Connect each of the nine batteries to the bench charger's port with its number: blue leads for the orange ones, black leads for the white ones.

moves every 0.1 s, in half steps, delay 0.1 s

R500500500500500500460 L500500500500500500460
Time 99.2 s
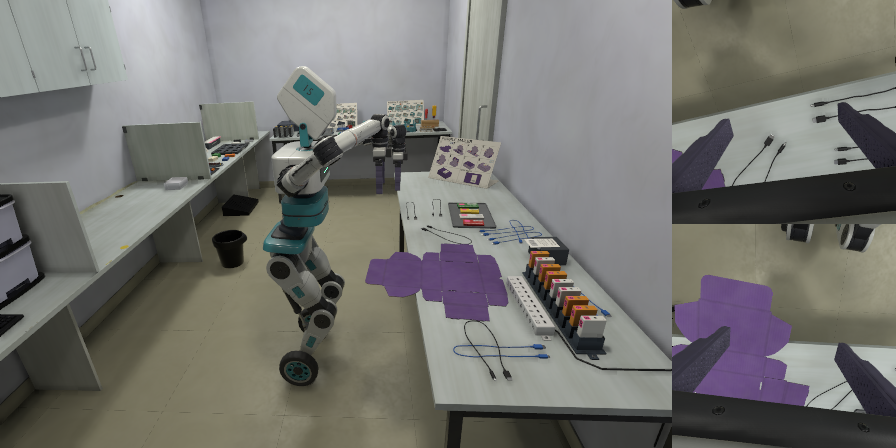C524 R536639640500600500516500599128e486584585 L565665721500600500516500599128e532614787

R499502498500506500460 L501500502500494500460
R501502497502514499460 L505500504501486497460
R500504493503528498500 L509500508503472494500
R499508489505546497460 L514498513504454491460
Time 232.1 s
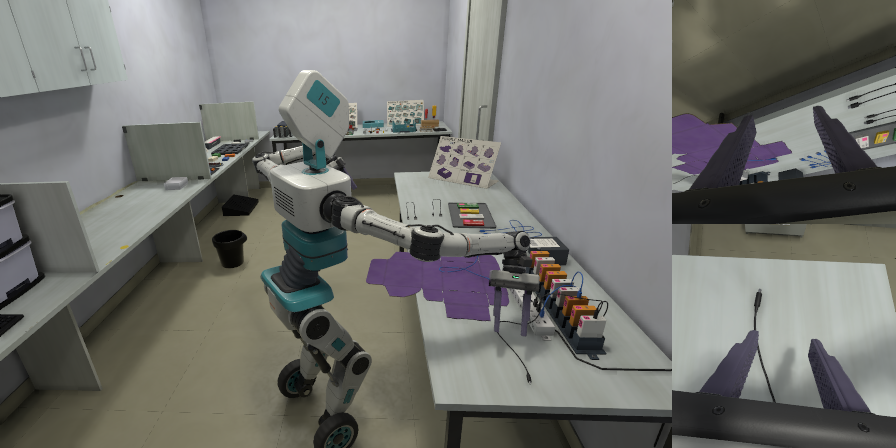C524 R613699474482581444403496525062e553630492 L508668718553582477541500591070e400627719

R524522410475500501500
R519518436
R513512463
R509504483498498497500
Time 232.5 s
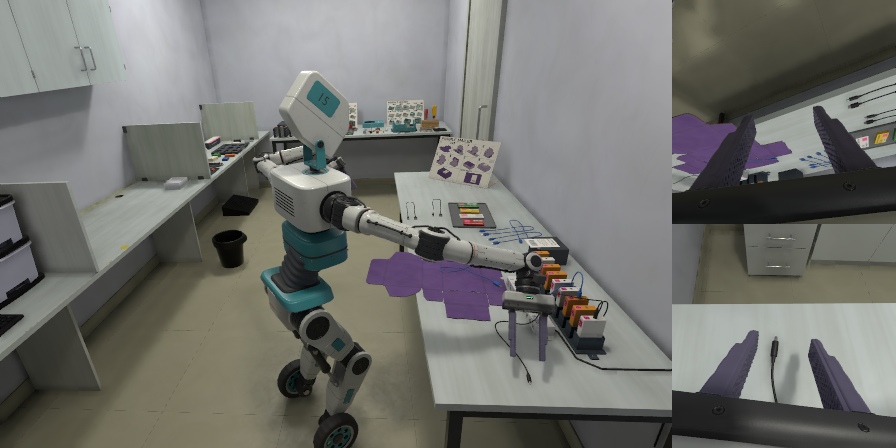C524 R617703456480571433404499527062e559634498 L508668718553582477541500591070e400627719

hold
R503500501
hold
R500502500500500500462
R501510497
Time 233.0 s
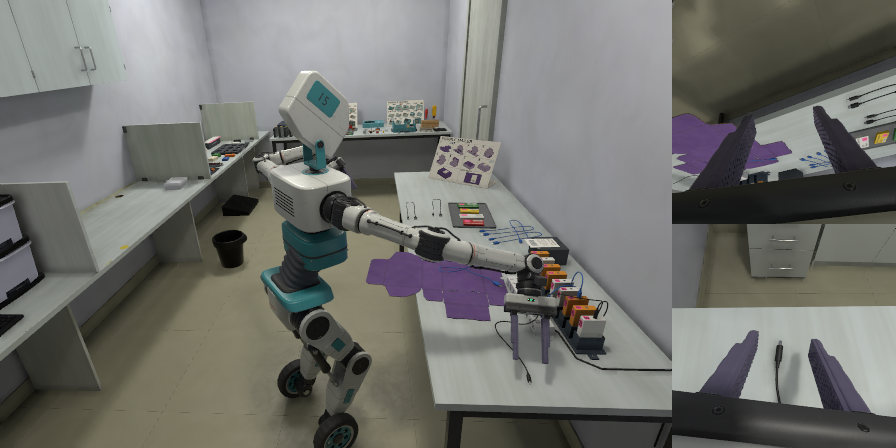C524 R618704455482571432403500526062e559634499 L508668718553582477541500591070e400627719

R501518497500498500500
R502530496
R503538494
R501540495
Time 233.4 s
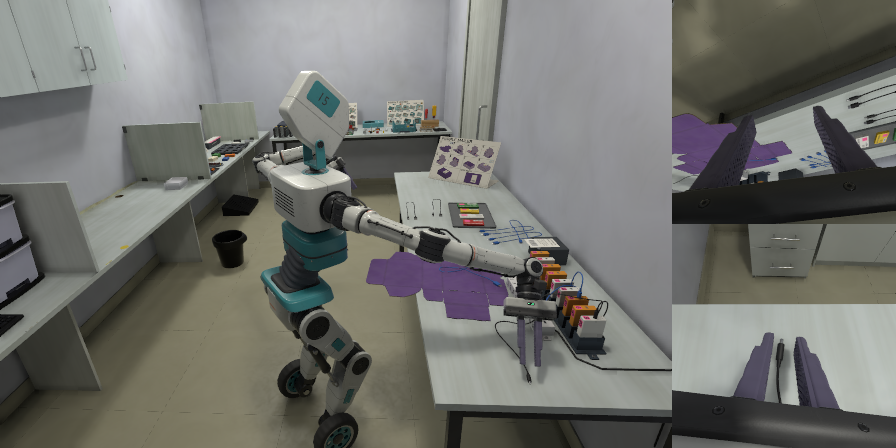C524 R618708455482571432403500526024e559636500 L508668718553582477541500591070e400627719

R501536497502498499500
R502528499
R502518499
R500510500
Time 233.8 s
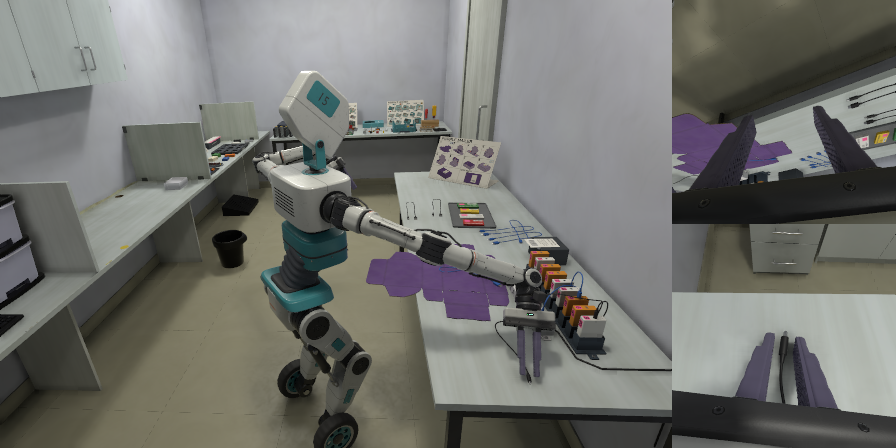C524 R619716454483571432403500525024e561639503 L508668718553582477541500591070e400627719

R500504500
hold
R500504500500500500477
hold
hold
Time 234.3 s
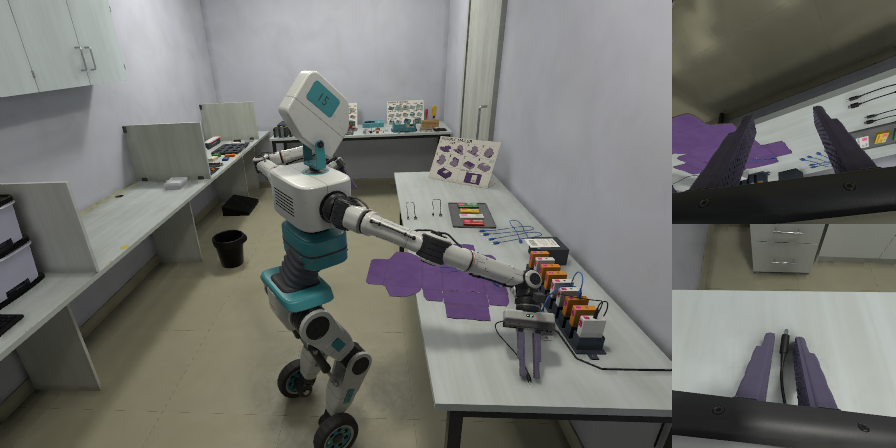C524 R619716454483571432403500525022e561640503 L508668718553582477541500591070e400627719

hold
hold
hold
R502494499
R502482499
